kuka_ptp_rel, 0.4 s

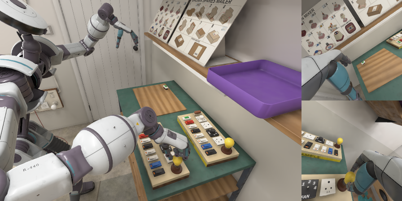R joints 110 82 -99 119 40 -67 80, 661 -498 130, 10 -6 -99, 86 -49 12, 23, tips 20 29 153, 24 87 155, 8 56 87. L joints 87 62 -28 123 70 -105 44, 610 330 412, 0 0 -100, -100 0 0, 119, tips 22 14 152, 30 -130 154, 6 -130 154. Torso joints 481. Base. Camera 431 -898 727, 23 80 -55, 96 -29 -2

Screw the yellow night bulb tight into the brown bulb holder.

R: PTP_REL {A1 -0.01, A2 -0.03, A3 -0.01, A4 -0.06, A5 0.01, A6 0.03, A7 -0.01}
R: GRIP(28.0)
R: SET_thumb({thumb_x -8.5, thumb_y -11.7, thumb_z 1.0})
R: SET_index({index_x 6.6, index_y 10.7, index_z 1.1})
L: PTP_REL {A1 0.02, A2 -0.05, A3 -0.04, A4 -0.04, A5 -0.04, A6 -0.01, A7 -0.01}
